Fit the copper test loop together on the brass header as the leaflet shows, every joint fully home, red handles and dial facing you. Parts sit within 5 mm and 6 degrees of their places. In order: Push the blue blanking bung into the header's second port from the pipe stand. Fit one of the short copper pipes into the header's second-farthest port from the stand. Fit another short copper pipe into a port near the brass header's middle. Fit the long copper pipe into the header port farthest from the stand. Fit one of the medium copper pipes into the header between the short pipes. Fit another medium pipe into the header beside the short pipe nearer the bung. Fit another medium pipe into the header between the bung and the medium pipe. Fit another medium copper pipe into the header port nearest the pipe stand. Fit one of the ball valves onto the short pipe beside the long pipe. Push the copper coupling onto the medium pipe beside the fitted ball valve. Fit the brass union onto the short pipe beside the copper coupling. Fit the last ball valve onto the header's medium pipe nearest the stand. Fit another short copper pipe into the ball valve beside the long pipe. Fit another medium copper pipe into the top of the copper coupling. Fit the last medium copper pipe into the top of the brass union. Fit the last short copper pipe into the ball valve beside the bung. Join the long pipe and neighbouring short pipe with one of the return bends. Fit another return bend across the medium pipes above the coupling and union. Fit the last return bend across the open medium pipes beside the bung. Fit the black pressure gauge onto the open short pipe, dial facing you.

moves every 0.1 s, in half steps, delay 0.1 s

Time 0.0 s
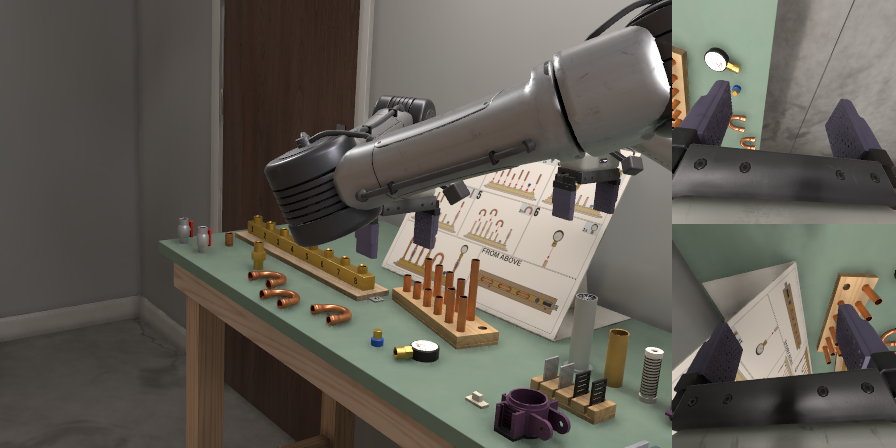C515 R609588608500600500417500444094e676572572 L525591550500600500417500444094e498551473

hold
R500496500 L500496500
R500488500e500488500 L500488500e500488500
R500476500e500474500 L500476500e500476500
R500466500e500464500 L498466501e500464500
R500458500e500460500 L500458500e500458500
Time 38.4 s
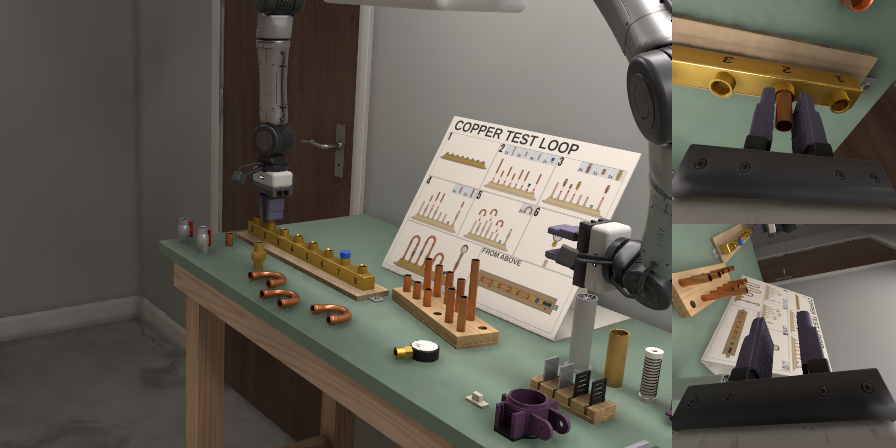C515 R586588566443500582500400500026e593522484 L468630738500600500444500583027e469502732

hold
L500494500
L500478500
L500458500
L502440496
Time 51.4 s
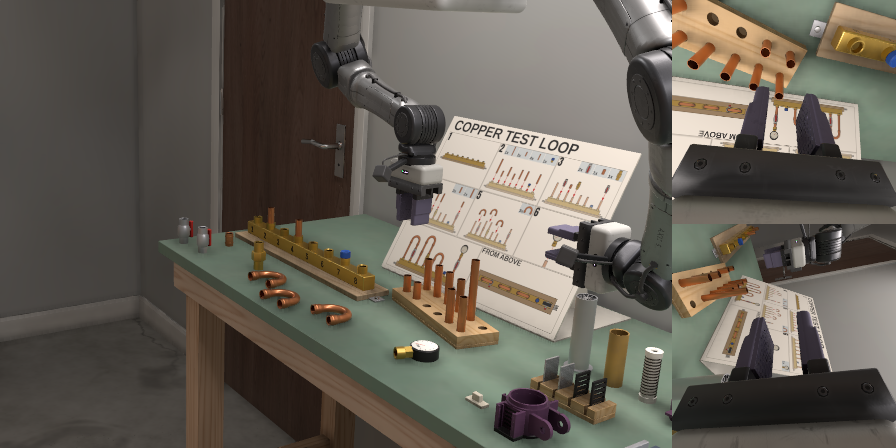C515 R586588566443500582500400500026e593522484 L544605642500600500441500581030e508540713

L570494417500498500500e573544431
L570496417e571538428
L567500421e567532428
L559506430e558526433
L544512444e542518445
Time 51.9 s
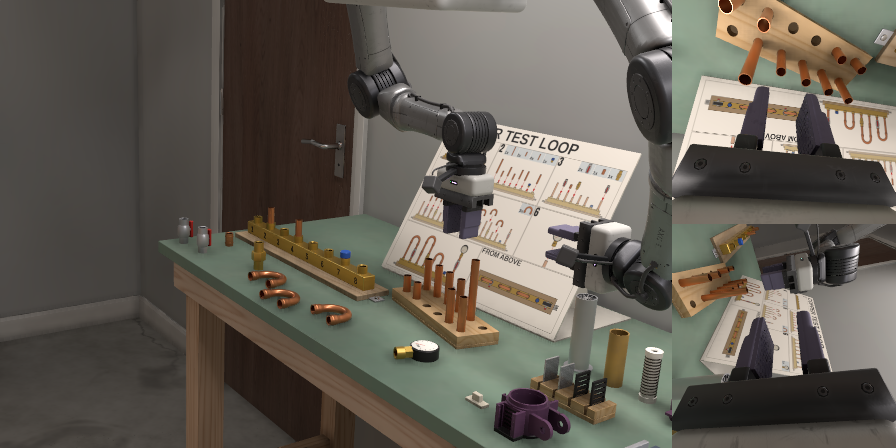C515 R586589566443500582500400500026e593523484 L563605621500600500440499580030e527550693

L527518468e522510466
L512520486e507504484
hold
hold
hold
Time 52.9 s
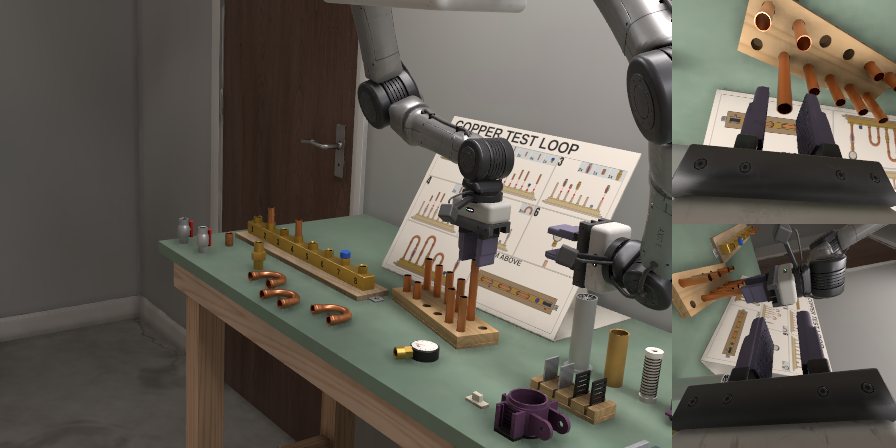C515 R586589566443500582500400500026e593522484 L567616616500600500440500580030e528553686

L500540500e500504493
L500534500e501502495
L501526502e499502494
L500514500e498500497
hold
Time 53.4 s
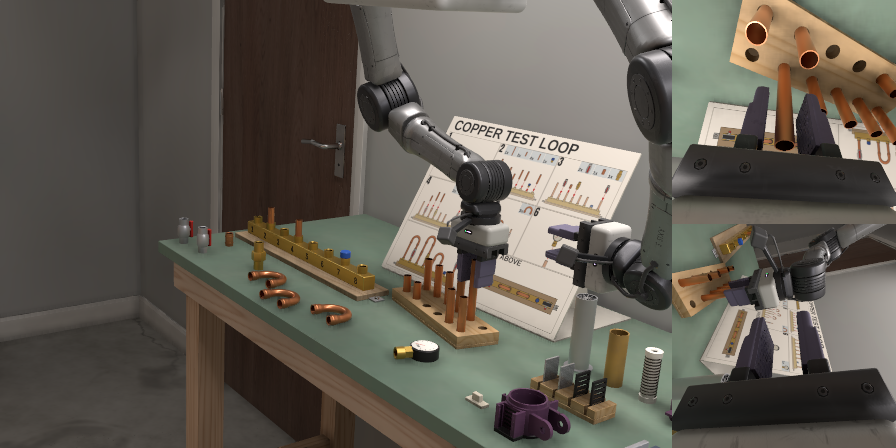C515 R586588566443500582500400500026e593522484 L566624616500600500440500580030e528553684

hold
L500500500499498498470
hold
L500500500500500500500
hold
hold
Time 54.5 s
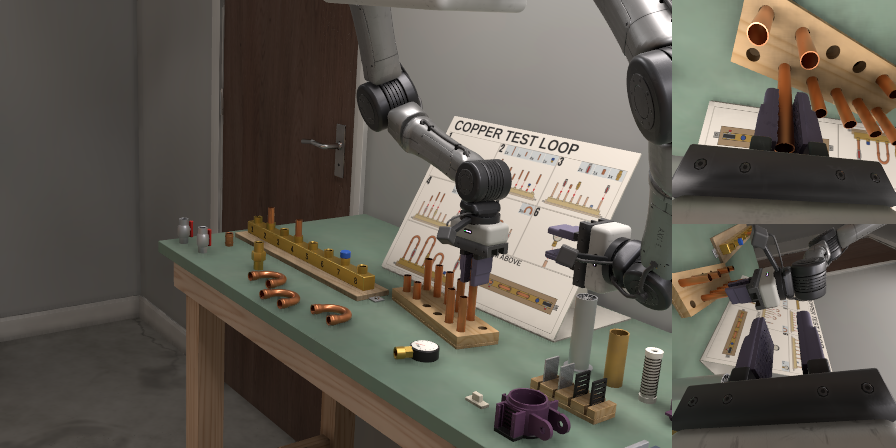C515 R586588566443500582500400500026e593522484 L566621616501600500440500580014e528553685

L492420507e506488529
L483418515e498488532
L471424522e486488536
L458440534e473486544
L445458544e461482551
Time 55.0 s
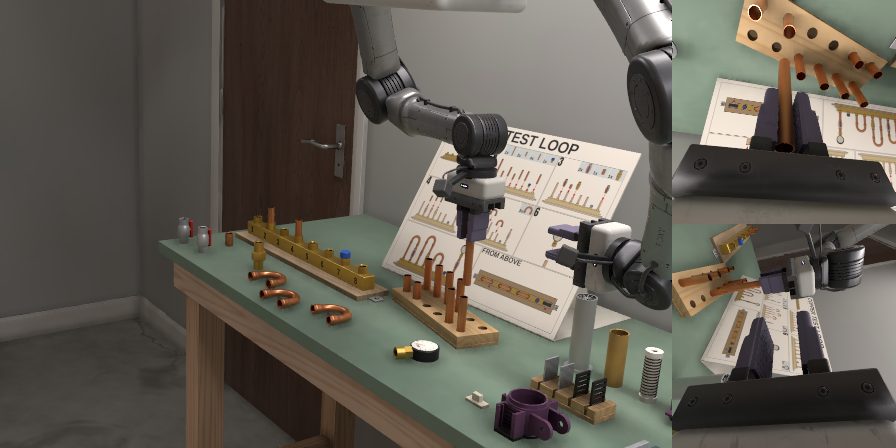C515 R586588566443500582500400500026e594522484 L562600620501600500440501580014e525549695

L432476554501502502500
L423490562
L418496565
L414498567e420456566
L414500567e421448563
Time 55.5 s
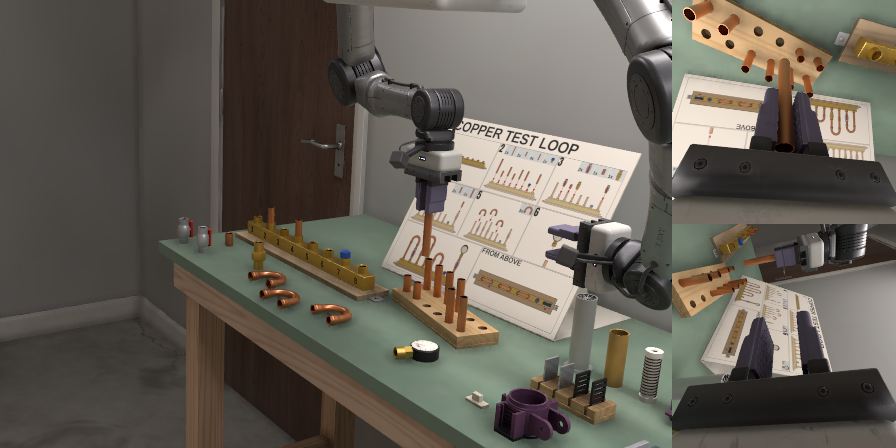C515 R586588566443500582500400500026e594522484 L542595636500600500441500581014e506541712

L417498568e418440558
L417498568500502500500e416434554
L419498571e417426552
L421498575e418418546
L422498576e421410540
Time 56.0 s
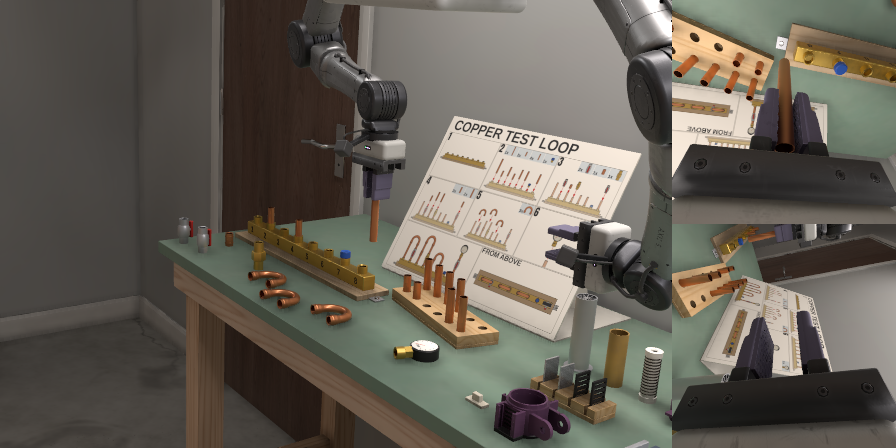C515 R586588566443500582500400500026e594522484 L519595655500600500441500581014e483521727

L425500577e426406532
L428500579e432404526
L433498584500502500500
L434498585
L435498587
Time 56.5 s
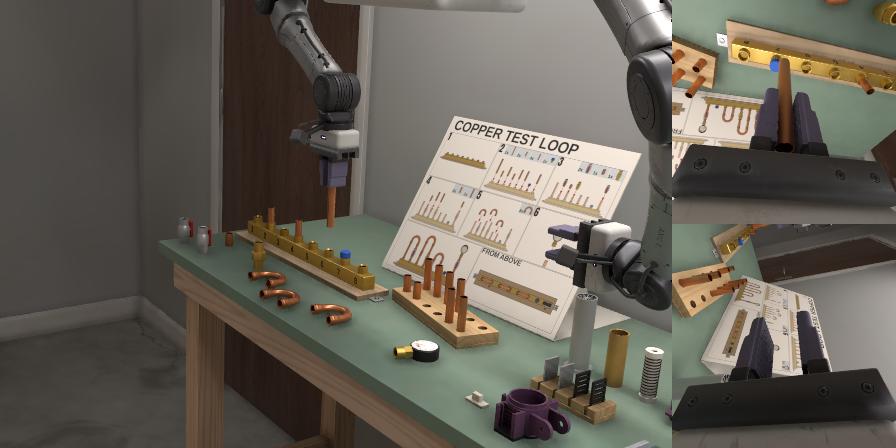C515 R586589566443500582500400500026e593522484 L499595677500600500442500582014e465495733

L439498589
L443498592
L445498593
L449498595500502500500
L450498597
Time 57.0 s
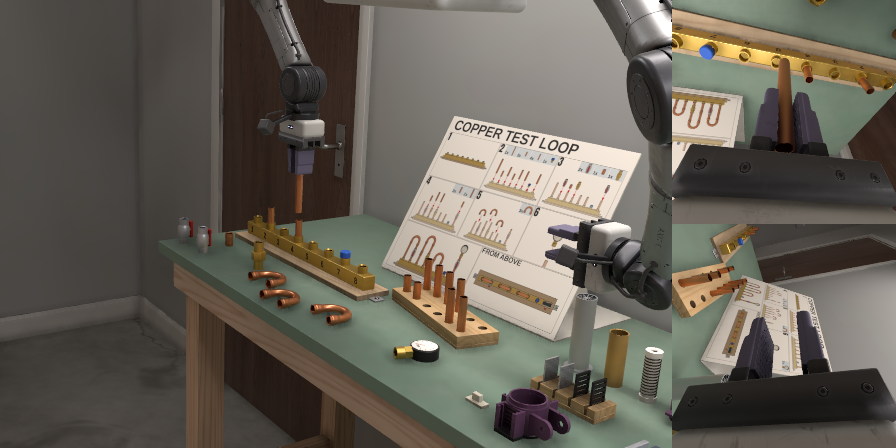C515 R586589566443500582500400500026e593522484 L483594702500600500442501582014e455475731

L453498597
L454496599
L455498596
L455498594501502502500
L463502580
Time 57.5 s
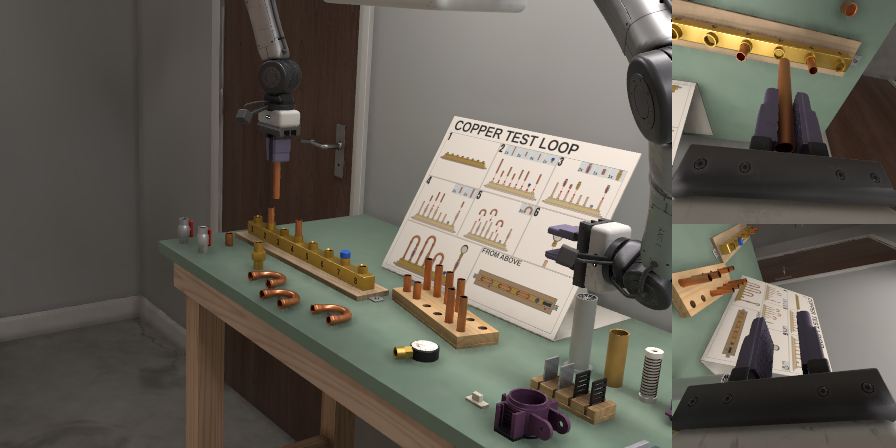C515 R586589566443500582500400500026e593522484 L470594729500600499443501582014e452467730

L470506564
L474510555
L476520554
L478536553
L485542537
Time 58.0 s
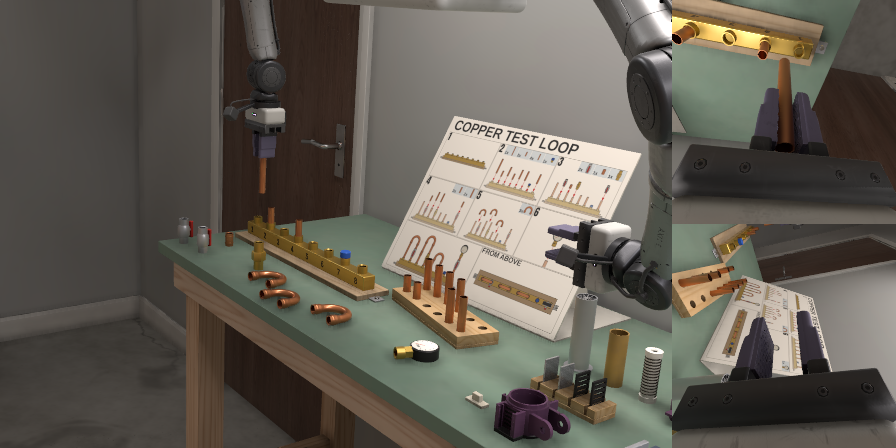C515 R586589567443500582500400500026e593522484 L462598746500600500444500583014e455473731

L491538517
L494526506
hold
hold
hold
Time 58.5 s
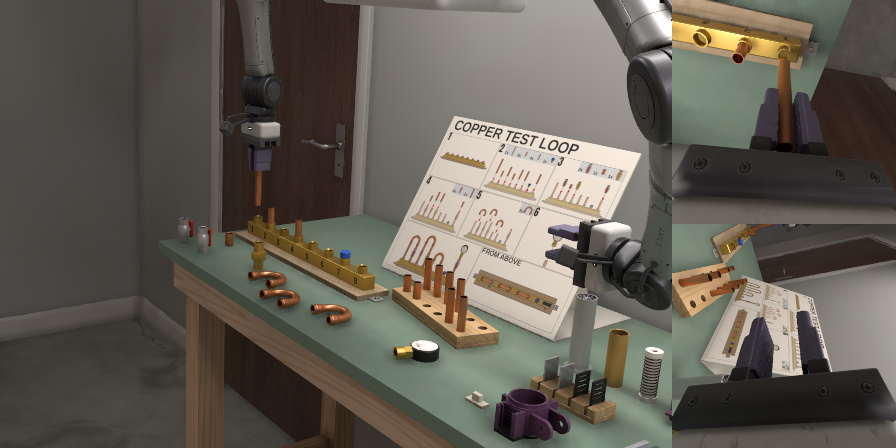C515 R586588566443500582500400500026e593522484 L460605750500600500444500583014e456479732

L502502499
L502514499
L502528499501500497500
L502530499
L497524499
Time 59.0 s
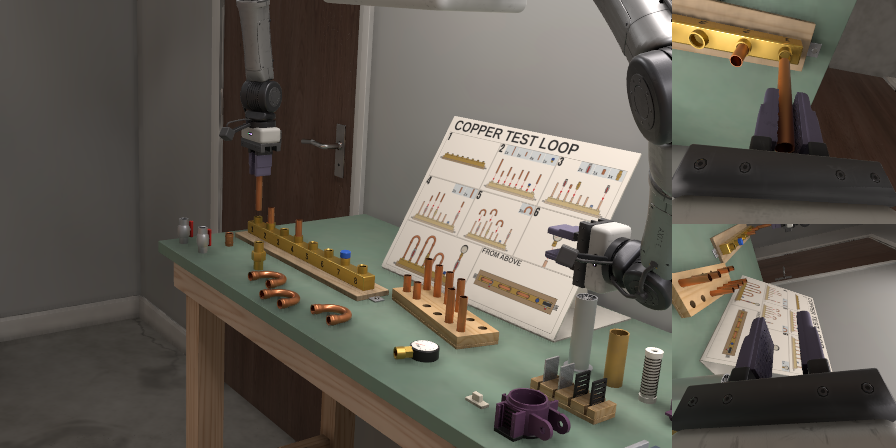C515 R586589566443500582500400500026e593522484 L460609750501600500444501583014e457483732

L498518501
L500516500
L500516500
L500516500
L500516500
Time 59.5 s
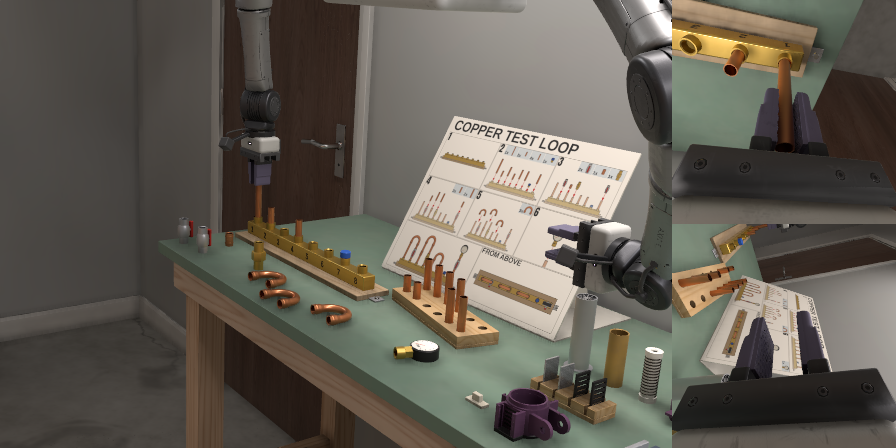C515 R586589566443500582500400500026e593522484 L460614750501600500444500583014e458488731

L500514500
hold
hold
hold
L500500500
hold
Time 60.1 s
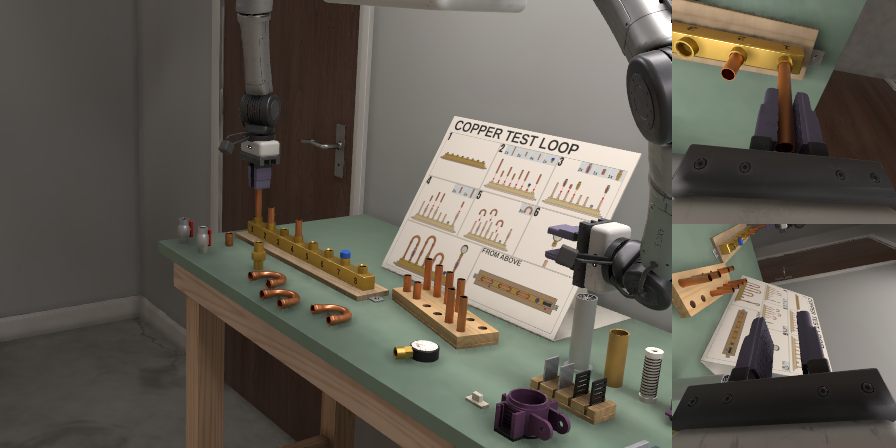C515 R586589566443500582500400500026e593523484 L460615750501600500444501583014e458490731

hold
hold
L500500500500500500513
hold
hold
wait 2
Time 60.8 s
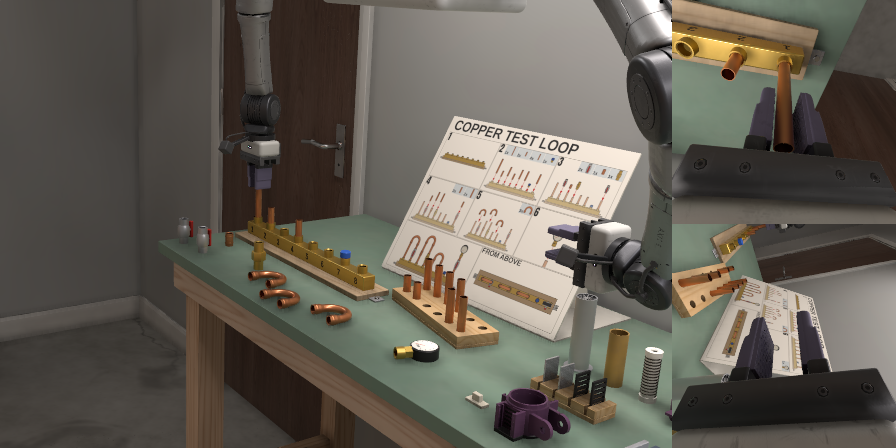C515 R586588566443500582500400500026e593522484 L460615750501600500444500583027e458490731

hold
L500494500
L500476500
L500458500
L500446500
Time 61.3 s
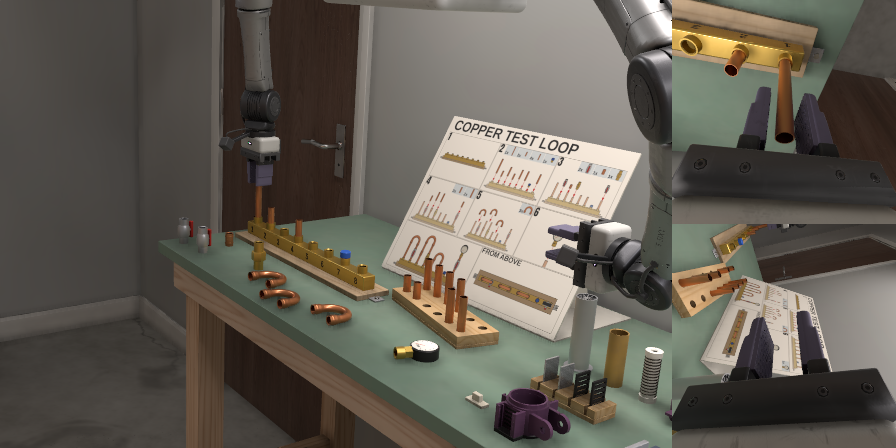C515 R586588566443500582500400500026e593522484 L460610750501600500444500583027e457485731

L504444495
L512446481
L521456469500500500503
L527476459
L533490453500502500500
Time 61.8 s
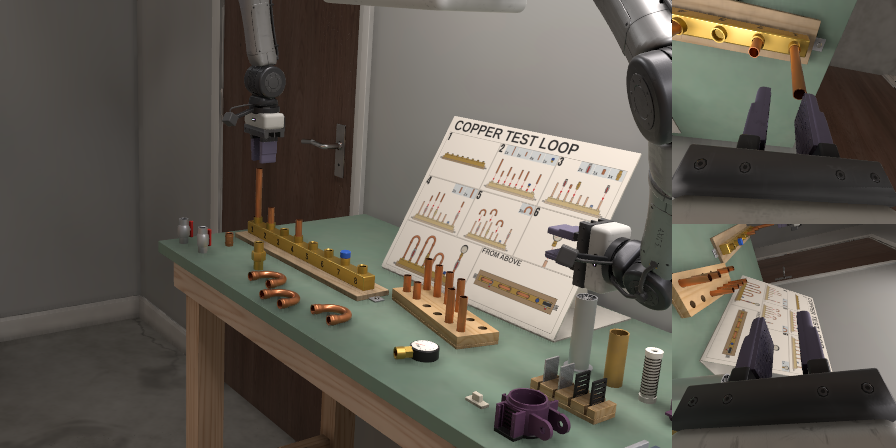C515 R586589566443500582500400500026e593522484 L464598744501600500444500583030e454472731

L535496449
L540502442500502500500
L548508428498504501500
L556512418
L559512414500504500500
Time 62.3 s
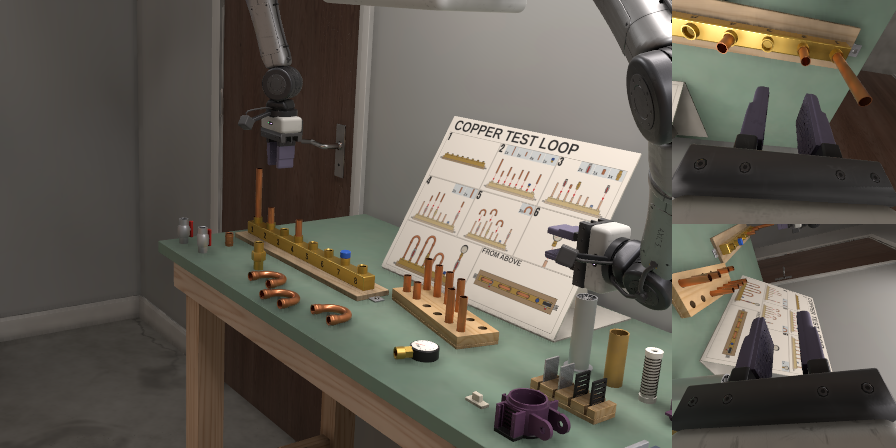C515 R586588566443500582500400500026e593522484 L476599726500600500446500584030e455474732

L558512413
L559512412500504500500
L559512412499504498500
L559512412499504498500
L559512412500504500500e530568499
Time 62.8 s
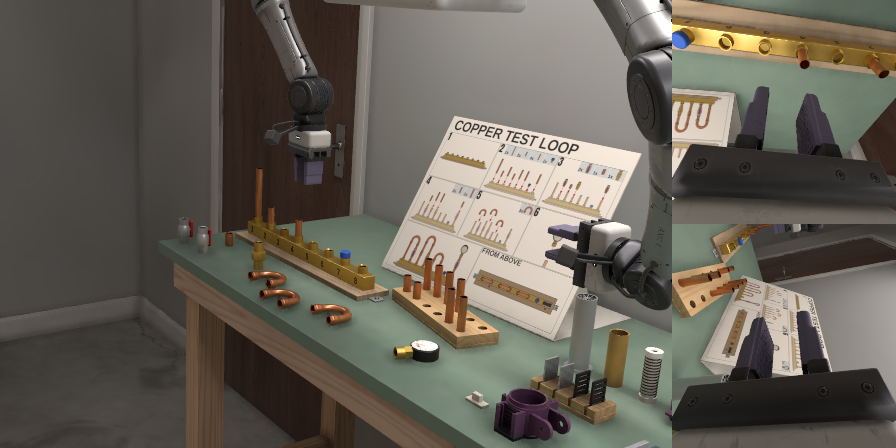C515 R586589566443500582500400500026e593522484 L493602702501600500449500586030e459488732

L561512411500504500500
L562512412500504500500
L559514412500504500500
L559512412500504500500
L559512412500504500500
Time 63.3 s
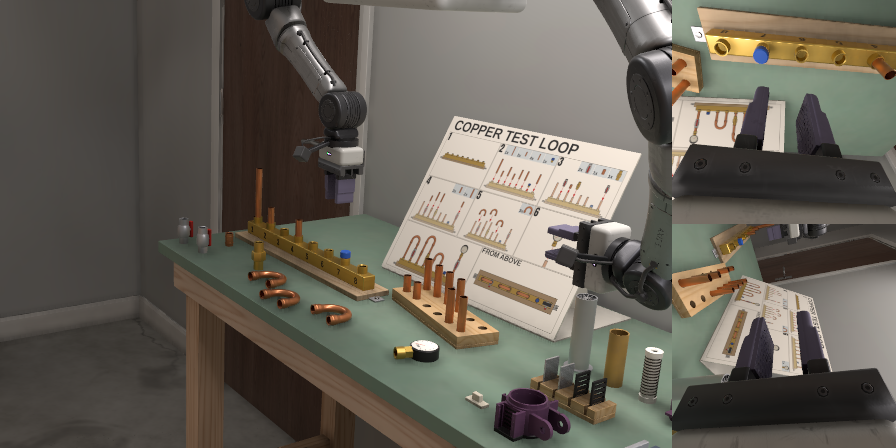C515 R586589566443500582500400500026e593522484 L509605678501600500453500588030e468510728

L559512412498504501500e551586468
L559512412498504501500e558584464
L560512413500506500500e560582456
L559512412e559580447
L559512412500504500500e559576442
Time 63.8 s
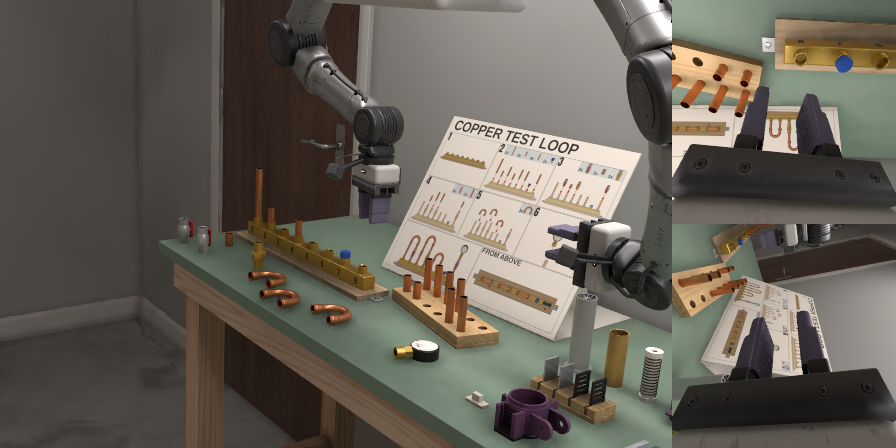C515 R586588566443500582500400500026e593522484 L526609653500600500456500590030e484533717

L559512412500504500500e561570438
L559512412500504500500e564564435
L559512412500504500500e563558430
L559510412500504500500e563550426
L558510413500504500500e564544423
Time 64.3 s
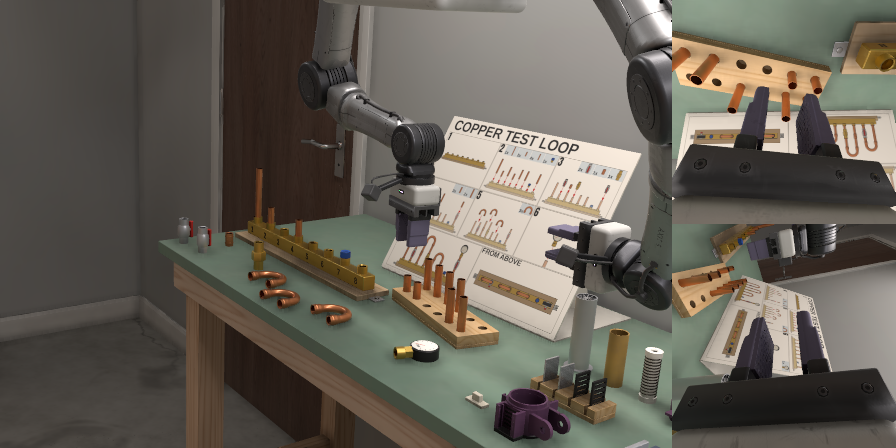C515 R586588566443500582500400500026e593522484 L542612629500600500460500592030e501550697

L559512412500504500500e563538421
L560514413500504500500e562532420
L556516418e556522423
L548520428500502500500
L533524450
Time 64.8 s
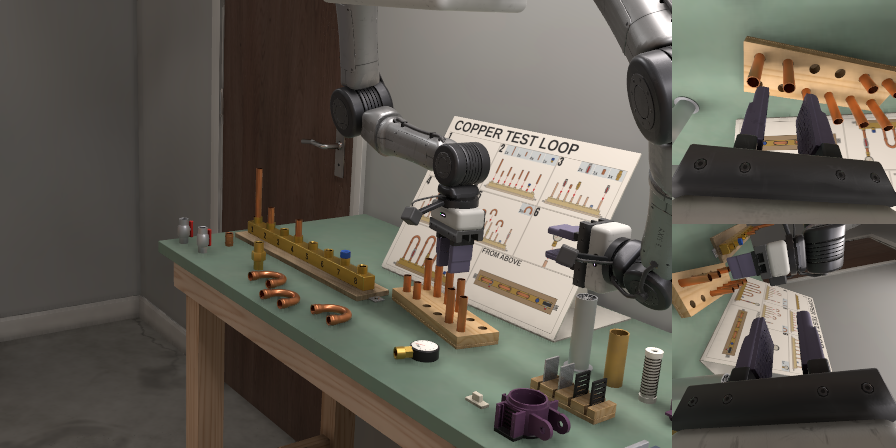C515 R586588566443500582500400500026e593522484 L558617606500600501463499593030e517558676

L519526473
L507520491
hold
hold
L500502500
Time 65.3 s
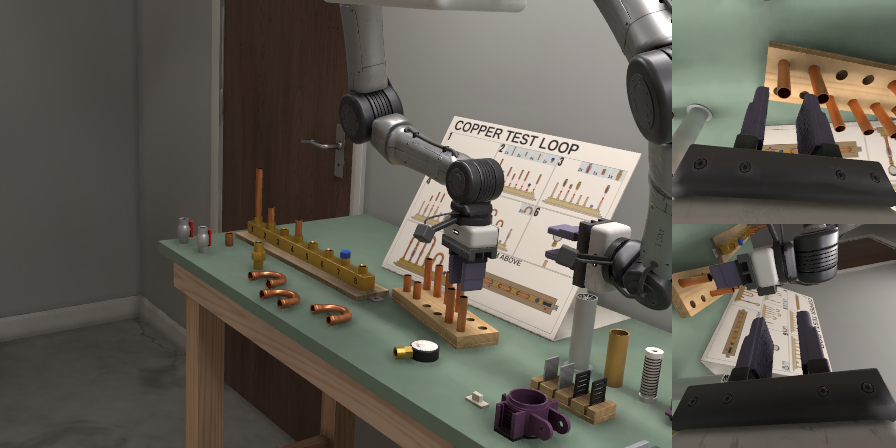C515 R586589566443500582500400500026e593522484 L560621602500600500463500593030e519558671

L500520500
L500536500497500499500
L500544500
L500544500500500500500
L500540500e507502489
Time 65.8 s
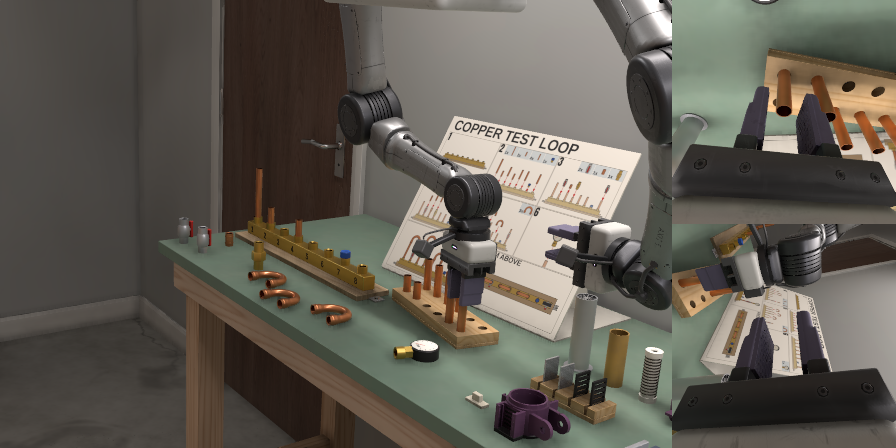C515 R586589566443500582500400500026e593522484 L560630602500600500463500593030e519559668

L500532500e508500493
L501518502
hold
hold
L500500500500500500470
hold
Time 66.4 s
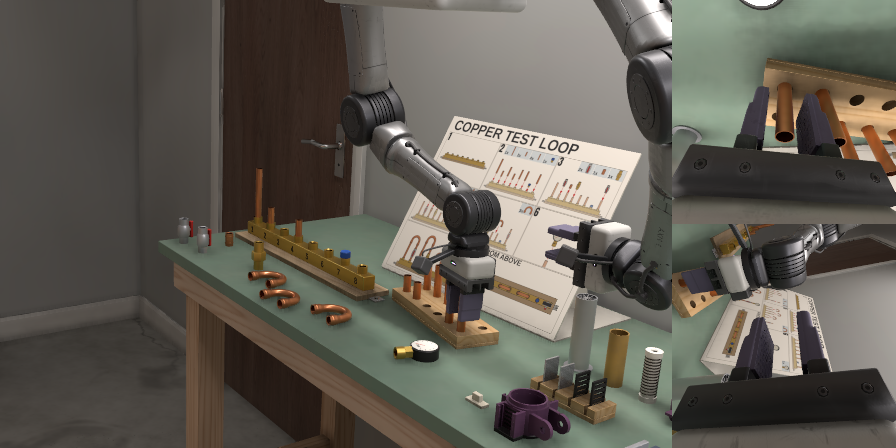C515 R586589566443500582500400500026e593522484 L560634602500600500463500593030e520559667

hold
hold
hold
hold
L500496500
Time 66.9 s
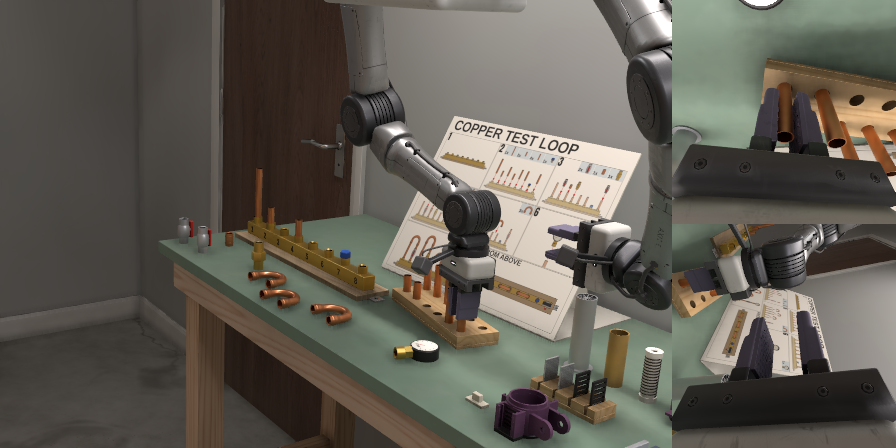C515 R586589566443500582500400500026e593522484 L560634602500600500463500593014e520559667

L500478500
L500456500
L498436504
L492422507e496496528
L482420513500498500500e490494534
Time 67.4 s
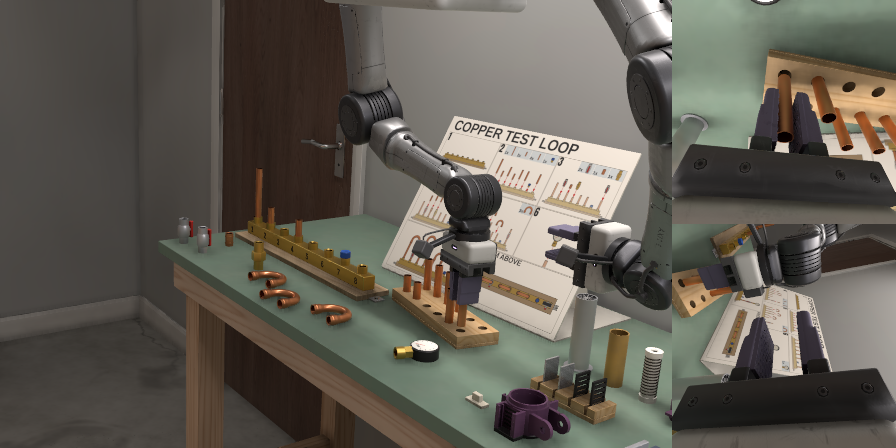C515 R586588566443500582500400500026e593522484 L560623603500600499463501593014e519558672

L473428521e479494536
L458444532500498500500e468494540
L447460540501496502500e457490546
L432478550501496502500e445486553
L422492557500496500500e433480560
